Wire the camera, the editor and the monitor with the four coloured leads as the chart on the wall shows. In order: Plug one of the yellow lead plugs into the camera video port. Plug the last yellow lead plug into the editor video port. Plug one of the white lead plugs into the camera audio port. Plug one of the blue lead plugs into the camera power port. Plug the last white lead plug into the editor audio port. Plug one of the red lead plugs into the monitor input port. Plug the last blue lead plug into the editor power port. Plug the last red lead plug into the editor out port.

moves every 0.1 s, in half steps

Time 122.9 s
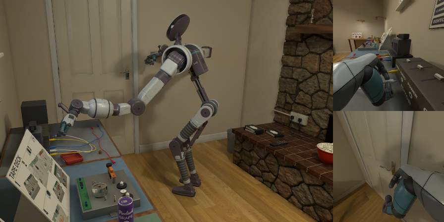C516 R452580976466582454420500560014t524535633i526583635m509555593e607547993 L334656640458579456453523585000t525458633i528431636m509445580e443634744

L481498490t501496498i501504498
L483500495t500497499i500503499
L489500495m500500501
L491500497m500500502
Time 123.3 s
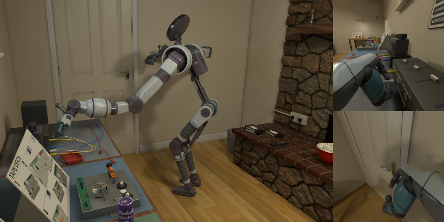C516 R452580976466582454420500560014t524535633i526583635m509555593e607547993 L331656638458579455453523585000t525458633i527431636m509445580e440630743

L494498497
L494498500
hold
L499502499
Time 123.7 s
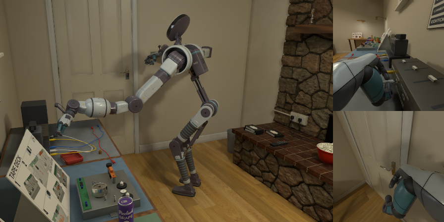C516 R452580976465582454420500560014t524535633i526583635m509555593e607547993 L330656638458579456453523585000t525458633i527431636m509445581e439629743

L500504494t502496498i501504498
L497502494
L494500497m500500499
L494500500t502495498i501505498m500500498
